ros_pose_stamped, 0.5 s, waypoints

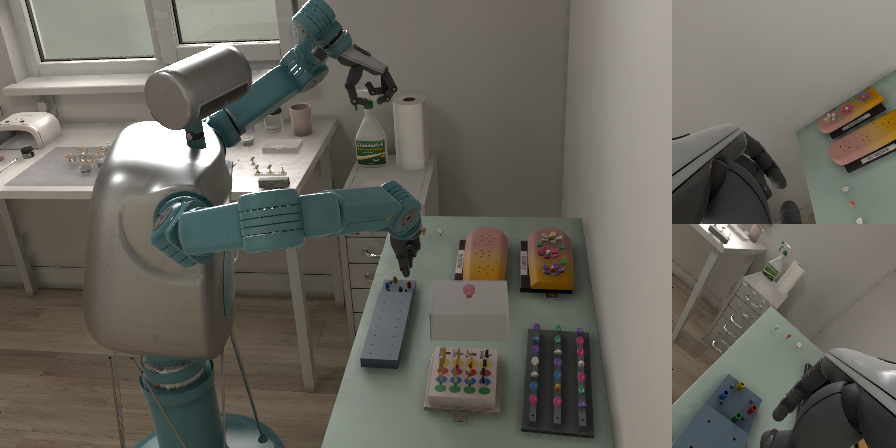R 531 -187 90, 2 5 -100, 39 92 5, 5, tips 15 33 124, 16 61 126, 6 44 74. L 515 83 336, 0 0 -100, -100 0 0, 7, tips 18 -31 106, 18 -63 108, 7 -43 74. Base. Camera 338 -1524 879, 4 89 -45, 99 -9 -9
right_pose: {position: {x: 0.5312, y: -0.1868, z: 0.0903}, orientation: {x: 0.198, y: 0.980, z: 0.024, w: 0.006}}
right_gripper: {position: 0.0047}
right_thumb: {thumb_x: 0.0152, thumb_y: 0.0327, thumb_z: 0.1244}
right_index: {index_x: 0.0158, index_y: 0.0611, index_z: 0.1259}
right_middle: {middle_x: 0.0058, middle_y: 0.0437, middle_z: 0.0744}
left_pose: {position: {x: 0.5148, y: 0.0834, z: 0.3360}, orientation: {x: -0.706, y: 0.708, z: -0.001, w: 0.001}}
left_gripper: {position: 0.0074}
left_thumb: {thumb_x: 0.0175, thumb_y: -0.0306, thumb_z: 0.1063}
left_index: {index_x: 0.0179, index_y: -0.0629, index_z: 0.1079}
left_middle: {middle_x: 0.0066, middle_y: -0.0432, middle_z: 0.0736}
base: {forward: 0.0000, left: 0.0000, turn_left: 0.000}

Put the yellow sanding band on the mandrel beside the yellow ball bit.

right_pose: {position: {x: 0.5157, y: -0.1151, z: 0.0763}, orientation: {x: 0.151, y: 0.988, z: 0.029, w: 0.005}}
right_gripper: {position: 0.0041}
right_thumb: {thumb_x: 0.0152, thumb_y: 0.0322, thumb_z: 0.1244}
right_index: {index_x: 0.0153, index_y: 0.0617, index_z: 0.1260}
right_middle: {middle_x: 0.0062, middle_y: 0.0432, middle_z: 0.0739}
left_pose: {position: {x: 0.5144, y: 0.0829, z: 0.3360}, orientation: {x: -0.706, y: 0.709, z: -0.003, w: 0.000}}
left_thumb: {thumb_x: 0.0174, thumb_y: -0.0304, thumb_z: 0.1065}
left_index: {index_x: 0.0185, index_y: -0.0630, index_z: 0.1079}
left_middle: {middle_x: 0.0066, middle_y: -0.0432, middle_z: 0.0734}
base: {forward: 0.0001, left: -0.0003, turn_left: 0.000}
